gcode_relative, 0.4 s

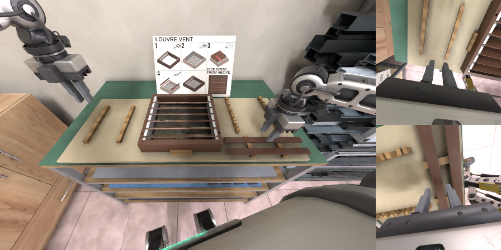R 297 -386 72, 0 1 -100, -96 28 1, 38. L 522 194 200, 0 0 -100, -29 -96 0, 20. Base. Head -17 49. Camera 115 -23 440, 63 -19 -75, -29 -96 0

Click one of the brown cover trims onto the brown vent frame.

T1 G91 G1 X-0.4 Y-0.4 Z-4.4
